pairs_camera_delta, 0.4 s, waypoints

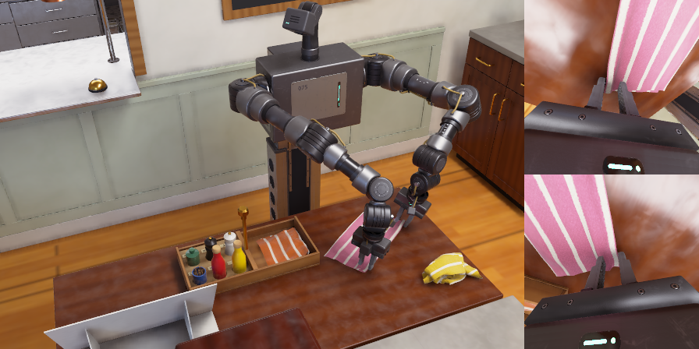R 335 286 1745, -4 78 62, 80 39 -45, 24. L 495 163 1912, -18 70 69, -78 -53 34, 24. Base. Camera 1272, -4 -82 -57

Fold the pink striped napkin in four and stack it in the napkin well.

R: position x=+15 y=+1 z=-15 rotation rx=-1.7 ry=+1.2 rz=-1.4 | L: position x=+14 y=-2 z=-15 rotation rx=-1.9 ry=+1.8 rz=-2.4 | base forward=+0 left=+0 turn_left=+0.0
